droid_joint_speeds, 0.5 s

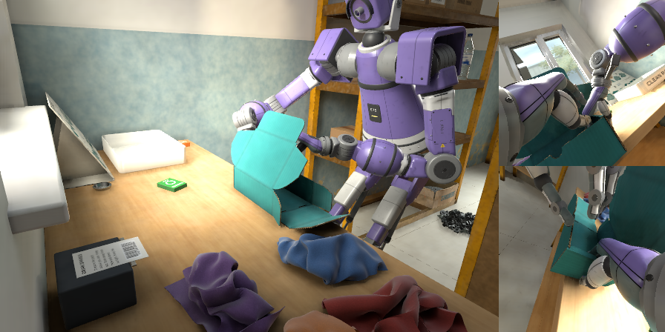R joints 61 40 -44 98 72 -62 -40, 483 -105 755, 3 4 -100, 29 96 4, 3, tips 7 42 123, 21 57 123, 4 62 123, -13 67 121. L joints 21 18 -47 121 -66 -24 68, 416 -69 853, 73 -39 -55, -49 26 -83, 25, tips 15 -27 125, 21 -67 125, 4 -67 125, -13 -68 122. Torso joints 385. Base. Camera 1041 740 1155, -50 -80 -33, -85 53 2

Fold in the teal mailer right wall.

[0.00, 0.00, 0.00, 0.00, 0.00, 0.00, -0.01, 1.00, 0.000, 0.000, 0.000, 0.000, 0.000, 0.000, 0.000, 0.000, 0.000, 0.000, 0.000, 0.000, 0.18, -0.16, 0.16, -0.08, 0.03, -0.10, -0.04, 0.72, 0.000, 0.000, 0.000, 0.000, 0.000, 0.000, 0.000, 0.000, 0.000, 0.000, 0.000, 0.000, 0.000, 0.000, 0.000, 0.000]
